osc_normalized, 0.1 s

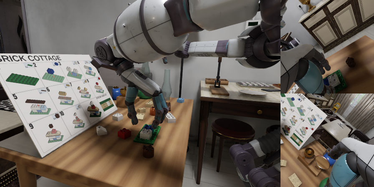R 684 -115 999, 0 0 -100, 100 0 0, 119, tips 21 -14 152, 30 130 154, 6 130 155. L 697 302 822, -2 -1 -100, 98 -20 -2, 46, tips 21 -26 153, 33 -92 155, 9 -91 155. Camera 673 792 1024, 8 -97 -23, -100 -8 1

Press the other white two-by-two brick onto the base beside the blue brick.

[0.000, 0.000, 0.000, 0.000, 0.000, 0.000, -1.00, 0.000, 0.000, 0.000, 0.000, 0.000, 0.000, 0.000, 0.000, 0.000, 0.061, -0.078, 0.050, 0.001, 0.004, 0.162, 0.20, 0.000, 0.000, 0.000, 0.000, 0.012, 0.000, 0.000, 0.000, 0.000]
